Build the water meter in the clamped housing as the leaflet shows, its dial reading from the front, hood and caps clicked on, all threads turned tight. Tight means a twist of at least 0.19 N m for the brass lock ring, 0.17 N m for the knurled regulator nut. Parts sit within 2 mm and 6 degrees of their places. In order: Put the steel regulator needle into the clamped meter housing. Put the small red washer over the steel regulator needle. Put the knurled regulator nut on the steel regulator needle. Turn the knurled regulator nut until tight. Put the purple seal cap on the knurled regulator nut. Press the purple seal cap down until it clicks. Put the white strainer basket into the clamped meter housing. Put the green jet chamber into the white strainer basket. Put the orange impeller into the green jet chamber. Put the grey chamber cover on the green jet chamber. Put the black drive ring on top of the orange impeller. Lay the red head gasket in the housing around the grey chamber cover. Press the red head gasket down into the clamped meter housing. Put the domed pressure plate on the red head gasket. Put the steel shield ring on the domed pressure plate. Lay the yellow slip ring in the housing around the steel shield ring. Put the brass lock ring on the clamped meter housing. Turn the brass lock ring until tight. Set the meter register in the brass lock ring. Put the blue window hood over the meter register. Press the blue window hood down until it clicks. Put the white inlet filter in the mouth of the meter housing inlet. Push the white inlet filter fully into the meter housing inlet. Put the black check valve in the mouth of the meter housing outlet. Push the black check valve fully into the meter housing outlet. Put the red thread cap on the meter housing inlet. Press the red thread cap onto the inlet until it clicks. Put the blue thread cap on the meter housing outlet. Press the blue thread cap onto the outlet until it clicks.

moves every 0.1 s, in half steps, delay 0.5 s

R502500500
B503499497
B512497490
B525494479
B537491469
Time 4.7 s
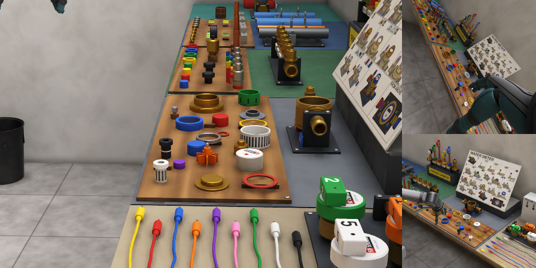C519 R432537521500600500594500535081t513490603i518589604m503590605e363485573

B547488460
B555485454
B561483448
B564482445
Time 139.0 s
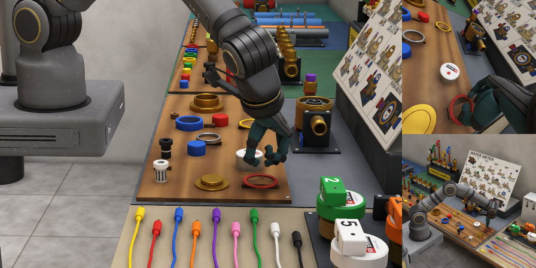C519 R526599504473596497581524553007t515526591i515553592m505536562e473512540

R499496490488552497500
R499498490488550493500
R499496490488550491500
R499498490488550491500
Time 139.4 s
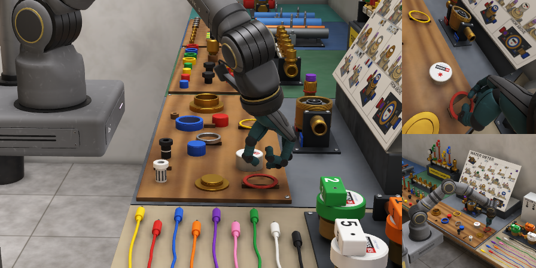C519 R526599502467594500590531529007t515526591i515553592m505536562e474510543

R497496490486550493500
R499498490486550493500
R497496490486550491500
R497496490488550491500
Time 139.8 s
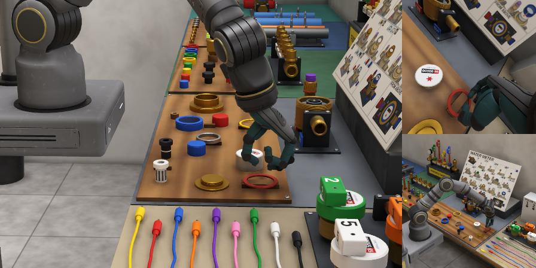C519 R526599501469595504595531502007t515526591i515553592m505536562e473507547

R499496490488550491500
R499498490488550493500
R499498490486552493500
R496498492486552491500
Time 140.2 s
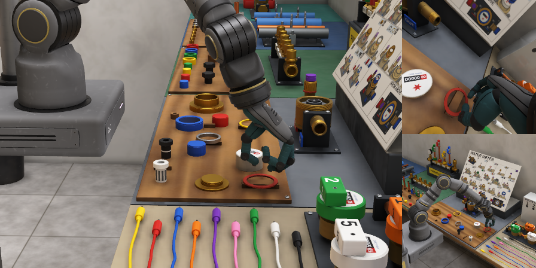C519 R526598499474596505593526475007t515526591i515553592m505536562e472504552

R498496492486550491500
R498498494486550491500
R498500494488550493500
R498500494488552493500
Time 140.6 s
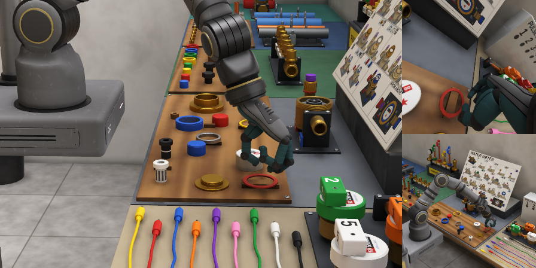C519 R525598498480598505584520449007t515526591i515553592m505536562e472503557

R498500494488552491500
R500500496488552491500e538556572
R500502496490550492500
R500504496492550492500
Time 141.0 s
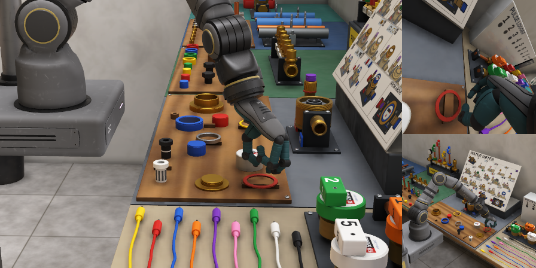C519 R525598496485599504568513427007t515526591i515553592m505536562e475504564

R500506496495552490500
R498506496497552490500
R498508496497552490500
R498508498496550492500
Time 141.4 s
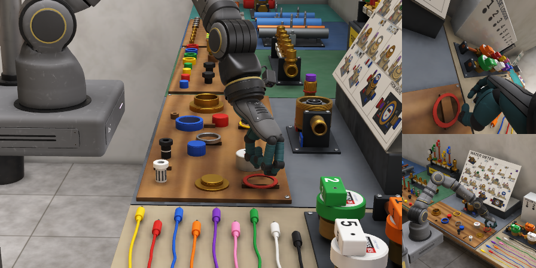C519 R525598496490599502546506411007t515526591i515553592m505536562e480510574

R498508498496546492500
R500506500498534494500
hold
hold
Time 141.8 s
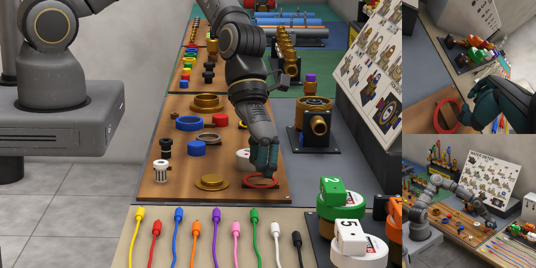C519 R525599495495600501520502402007t515526591i515553592m505536562e485519583

hold
hold
hold
hold
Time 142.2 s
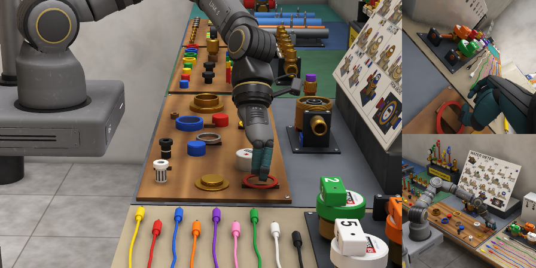C519 R525600495500600500498500400007t515526591i515553592m505536562e488528587

R500510500
R500520500
R500528500
R500530500t500503500i500497500e508522500
R500524500t500505500i500495500e506518502
Ri500495500
Rt500503500i501495500
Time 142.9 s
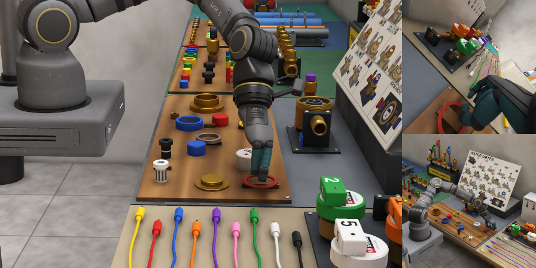C519 R525601495500600500496500400007t515526591i515553592m505536562e488529587

Rt500502500i501495500
Rt500502500i501495500
Rt500503500i500496499
R500500498t500500499i500499499
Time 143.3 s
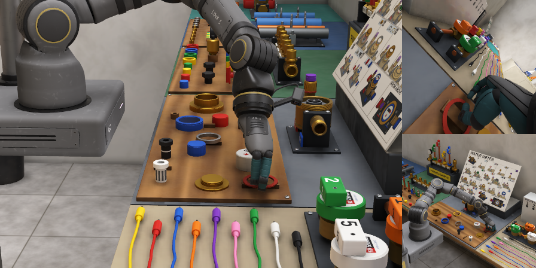C519 R525605495500600500496500400003t515528591i515551592m505536562e489532587

Rt500502498i500497498m500500498
R500496500m500500497
R504478506500494500500t501504498i501496498
R509458516500486500500m500500497
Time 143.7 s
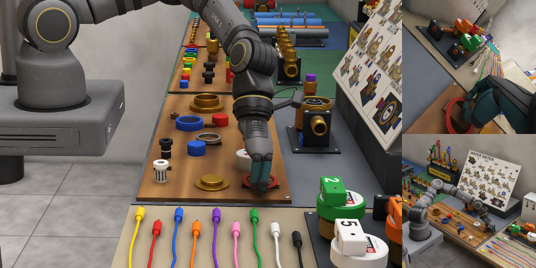C519 R525606495500600500496500400000t515531591i516545592m505536562e489532587

R522446535500476500500
R533446554500466500500t500504498m500500497
R541454570500458500500
R546462578500452500500
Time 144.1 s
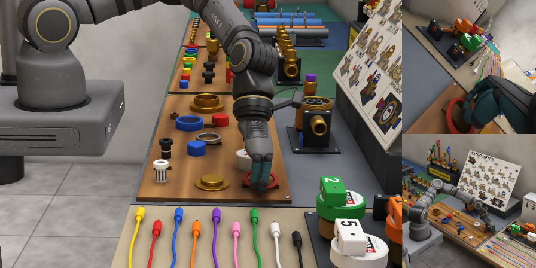C519 R525606495500600500496500400000t515530591i516545592m505536561e489532587

R554468591500450500500
R559470599500448500500
R565470607500448500500
R567468609500448500500
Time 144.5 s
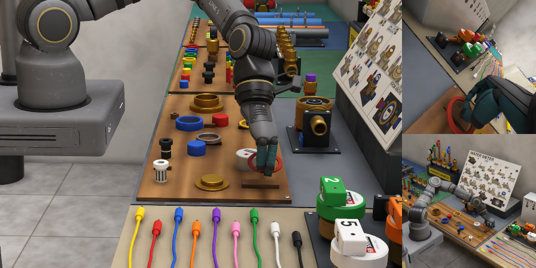C519 R528599499500600500506500400000t515531591i516545592m506536557e486527590

R567468611500448500500
R567468611502446500500e465470516
R566468613502446500500e469474510
R567468611502448500500e474476505
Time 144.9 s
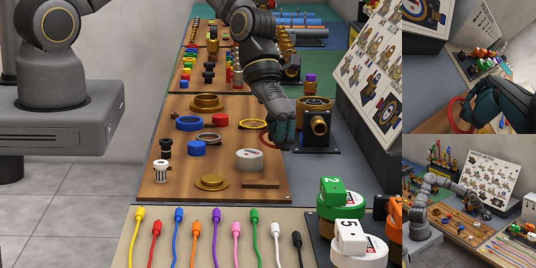C519 R535594512500600500531500405000t515531590i516545592m506536556e480519595

R563470607500448500500e478476497
R559474599500448500500e485476489
R554482587500448500500
R546490576502450500500
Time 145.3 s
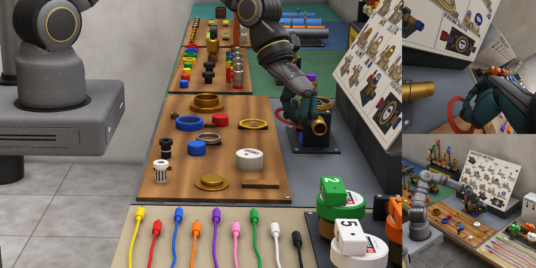C519 R545589529500600499556500417000t515531590i516545592m506536556e474513598

R541508566502456498500
R533522556502464498500
R524524539500476498500
R513516523500486500500
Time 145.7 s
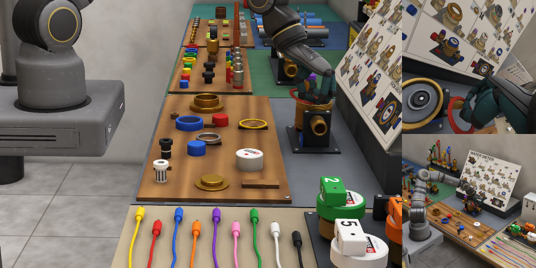C519 R555584546500600500576500436000t515531590i516545592m506536556e470510599

R506506508
hold
hold
hold
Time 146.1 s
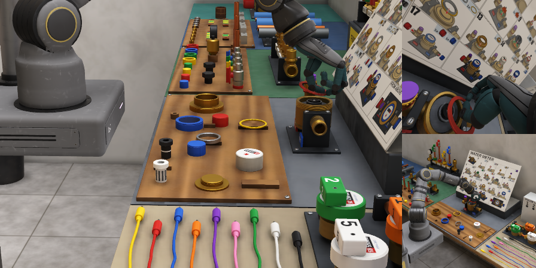C519 R561585557500600500590500456000t515531590i516545592m506536556e471507595

hold
hold
hold
R500500496
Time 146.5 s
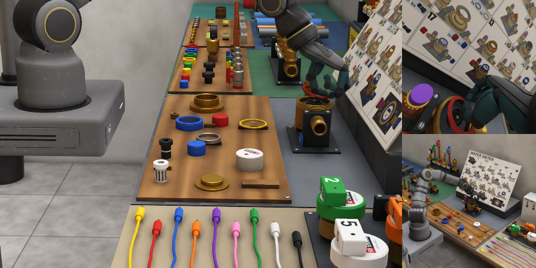C519 R563587560500600500592500462000t515531590i516545592m506536556e471507594

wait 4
R500502498
R500506498
R500512496
R500514496t500502499i500498499
R500512498t500501500i500499500
Rt500499500i500501500
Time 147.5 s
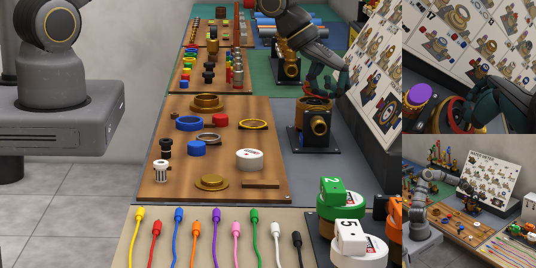C519 R563587560500600500592500462000t515531590i516545592m506536556e472507594

Rt500498500i500502500
Rt500497500i500503500
Rt500497500i500504501
Rt500497500i499506501
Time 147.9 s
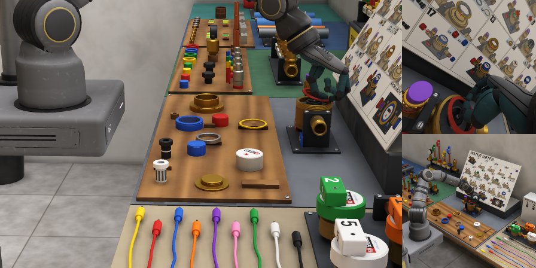C519 R563588560500600500592500462000t515531590i516545592m506536556e472508593

Rt500499500i499506501
Ri499505501
hold
R500500498m500500502
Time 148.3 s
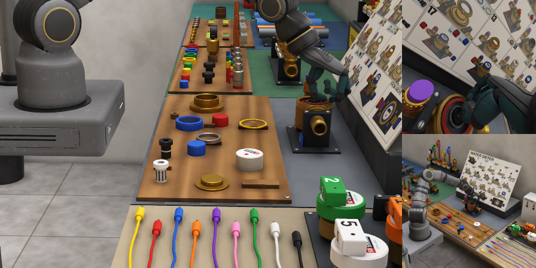C519 R563589560500600500592500462000t515528591i516546591m506536556e472508593

hold
Rm500500501
hold
hold
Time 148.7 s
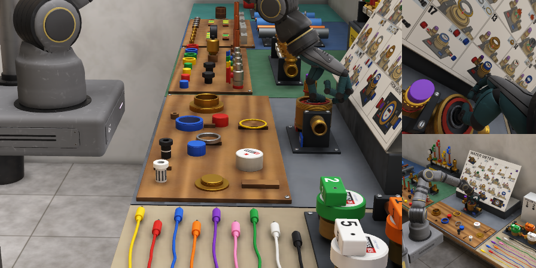C519 R563589560500600500592500462005t515527591i515552592m506536556e472508593

hold
hold
hold
hold
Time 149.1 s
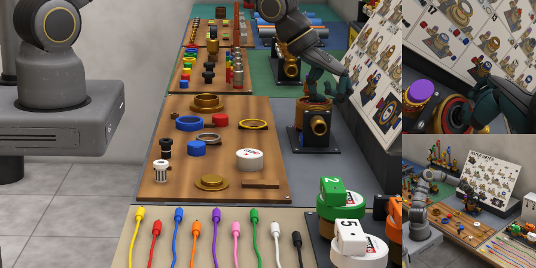C519 R563589560500600500592500462005t515527591i515552592m506536558e472508593

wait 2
R494490500t499493501i499505500m500500502
R490482503t499487500i499510499m500500503
R480480507t499488500i499508499m500500504
R473486513t499495499
R471494513
R471502513t500502500
R480506507t500501500
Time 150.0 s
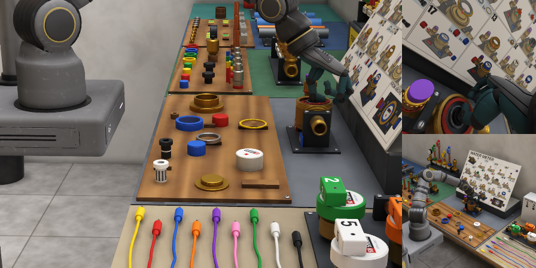C519 R563589560500600500592500462007t515526591i515553592m506536558e472508593

R488510503
hold
hold
hold
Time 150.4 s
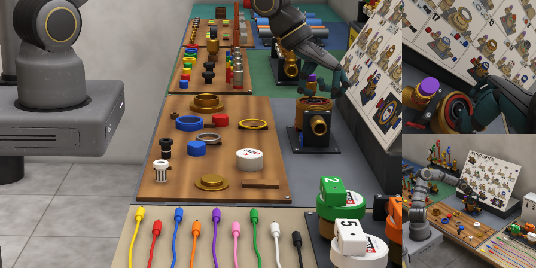C519 R560587561500600500592500462021t514516590i514561591m505536562e469505594

hold
hold
R502504500
R502508500
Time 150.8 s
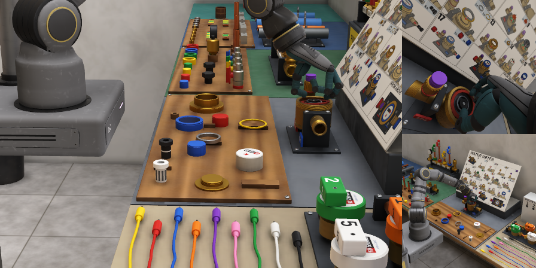C519 R557588562500600500592500462020t514517590i514561591m505536562e467504595

R502512500
R502514498
R500512500
R500510500502500500500
R500498498500500500500i499502502
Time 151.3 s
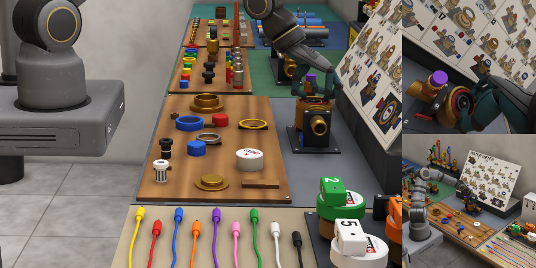C519 R557588563500600500592500462020t514517590i514561591m505536562e467504595

hold
R500496498
hold
hold
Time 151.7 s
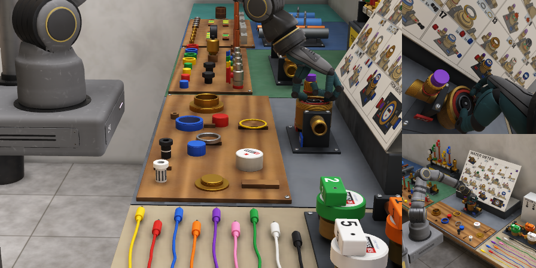C519 R557589563500600500592500462019t514517590i514560590m505536562e468505595

hold
R500492498t500498500i500502500
R498486498
Rt500498500
R498490500
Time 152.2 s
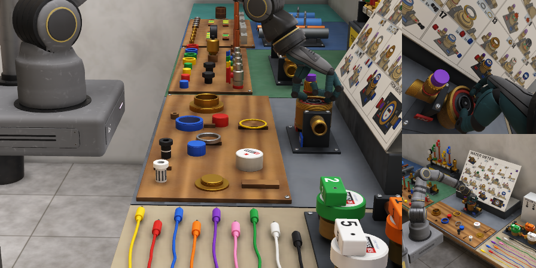C519 R557589563500600500592499462020t513517590i514562592m505536562e468505595

hold
hold
hold
hold
hold
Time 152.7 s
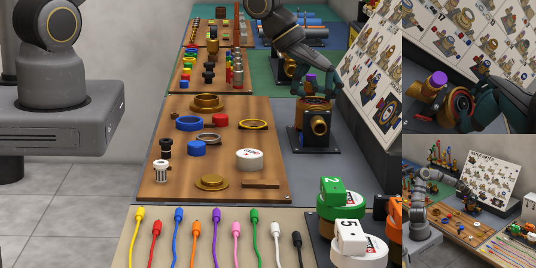C519 R557588562500600500592499462023t513515590i514564592m505536562e467504595

R502490498
R502480498
R500470498
R500466498
R500474498
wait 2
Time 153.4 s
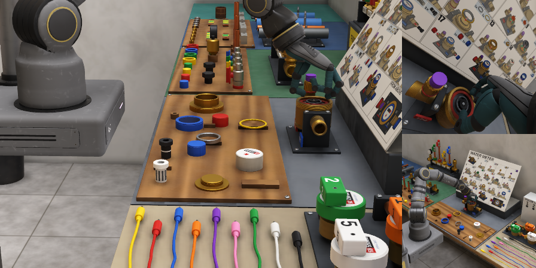C519 R557587563500600500592500462023t513514590i514564592m505536562e467504595

R500496498
hold
hold
hold
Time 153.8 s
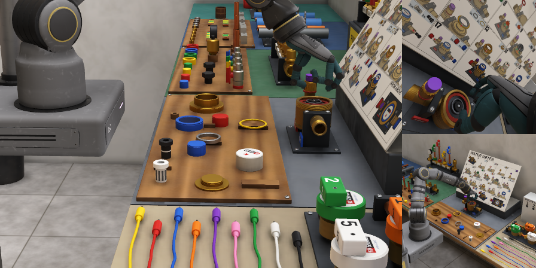C519 R557583563500600500592500462023t513514590i514564592m505536562e465503595

hold
Rt500499503i500503504m500500504
Rt500493510i501511511m499504519
Rt501483513i503519512m498523536
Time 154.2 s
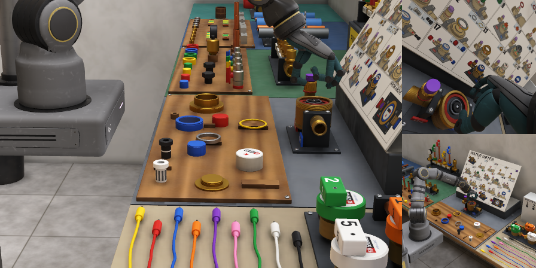C519 R557582563500600500592500462023t513514590i514564592m505536562e465503595

Rt501479509i504519507m499544537
Rt500484503i505510502m500547522
Rt499492500i504505500m502530506
Rt498496500m502515500
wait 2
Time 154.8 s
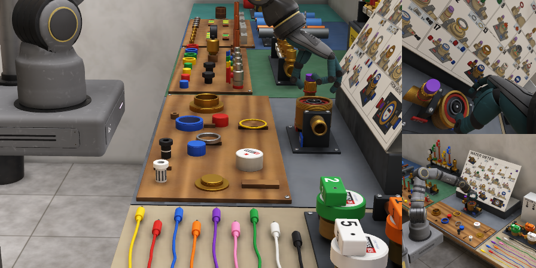C519 R557582562500600500592500462039t514507600i514577603m504541583e465502595

R500506500t500504502i500497501m500497500
R500512502t500510501i500492500m500491499
R500512502t500512501i500489500m500489500
R500508500t500512500i500491499m500488500
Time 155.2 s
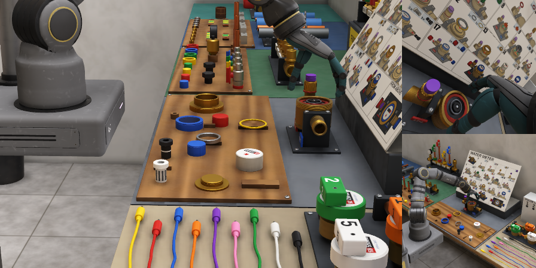C519 R557582562500600500592500462081t513491604i519588605m505586605e465503595

Rt500511500i501490500m500488501
Rt500511500i501488500m500488500
Rt500511500i500488500m500488500
Rt500504500i500499500m500499500
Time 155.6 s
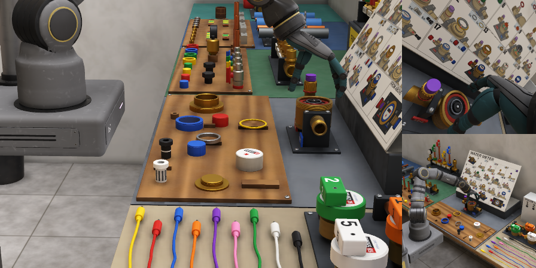C519 R557582563500600500592500462077t513495605i519583606m506585605e465503595

Rt500499500i500499500m500498500
Rt500503500i500497500m500497500
Rt500503499i500497499m500497499
Rt500501500i500498500m500498500
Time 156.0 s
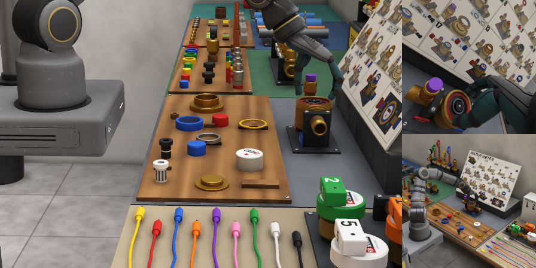C519 R557583563500600500592500462048t513509605i520569606m506570606e465503595

Rt500502500i500499500m500499500
R500502500502500500500m500499500
R500504500502500502500t500504500i500498500m500498500
R500506500t500501500i500499500m500499500
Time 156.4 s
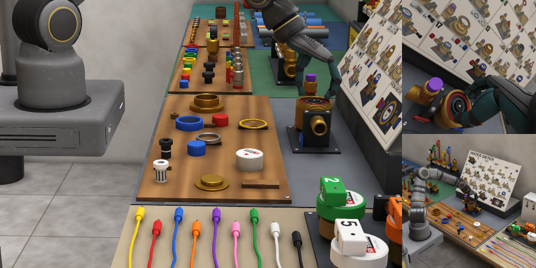C519 R557583563500600500592500462037t513514605i520563605m506564606e465503595

hold
Ri500501500
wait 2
R500502498
R500506498
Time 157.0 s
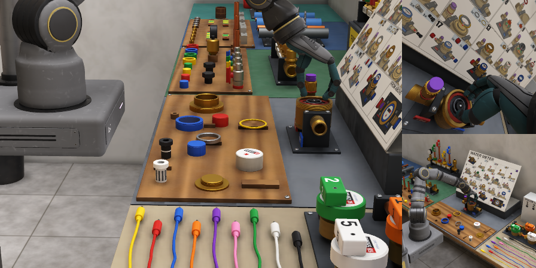C519 R557584563500600500592500462031t513518605i520561605m505561605e466503595

R500510498
R500514498
R500514498500500498500
R500516498m500501500
R500520498
R500522500m500502501
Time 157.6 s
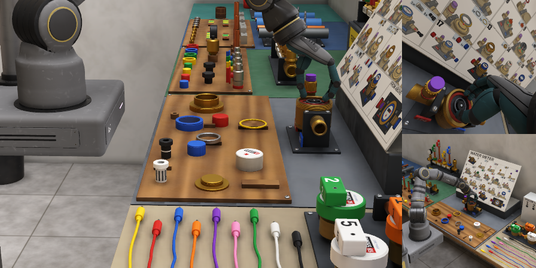C519 R557585563499600500592501462032t513517605i520562605m505561605e466503595

R500522500
R500522500
Rm500503502
Rm500504502
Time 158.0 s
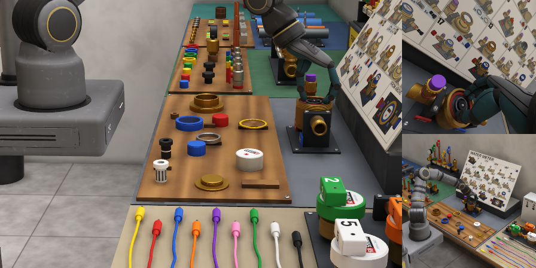C519 R557586563501600500592499462032t513517605i520562605m505560604e467503595

hold
hold
R500506498m500505502
R500494498
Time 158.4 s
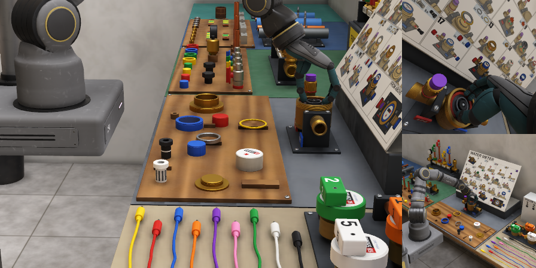C519 R557587563501600500592499462031t513517604i520561605m505560604e467504594

R500480498m500506502
R500470498i500501501
R500470498
Rm500499500
Ri500499499m500497499
hold
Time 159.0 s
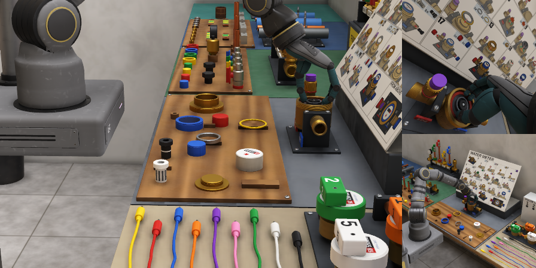C519 R557586563501600500592500462031t513517605i520561605m505560605e467504594

Rm500498499
hold
hold
hold
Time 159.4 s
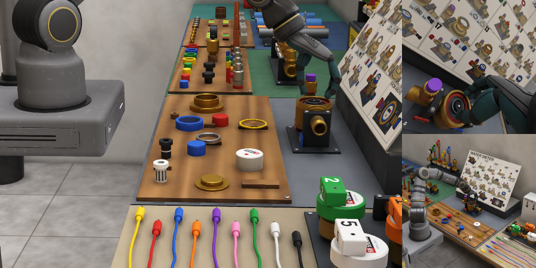C519 R557583563500600500592500462034t513517605i520562606m505564606e465503595

hold
R500490498t500497500i500503500m500502500
R500482498
R500472498t500498500m500502500
R500470498
R500476498
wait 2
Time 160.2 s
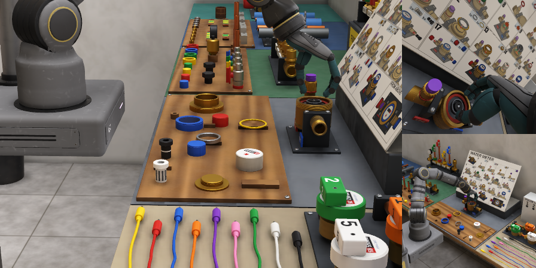C519 R557582563500600500592500462034t512516605i520563605m505563605e465502595

hold
hold
hold
Rt500497500i499504501m500496498
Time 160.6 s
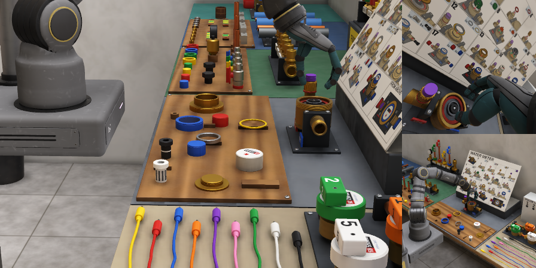C519 R557578563500600500592500462037t512515605i520564605m505564605e464501595

Rt500489501i497512502m499484489
Rt500481500i495519500m499477476
Rt501479499i495519498m500478465
Rt501485498i496513497m501489471
Rt500492498m501497486
Rm500499494
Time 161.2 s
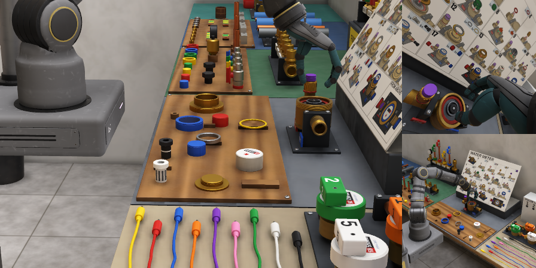C519 R557577563500600500592500462037t512514605i520565605m505563605e463501595

Ri499500500m500500496
R498502496t500506501i499497501m500500497
R483508479500494500500t500510499i499492501
R464516456500486500500t500513494i500488496
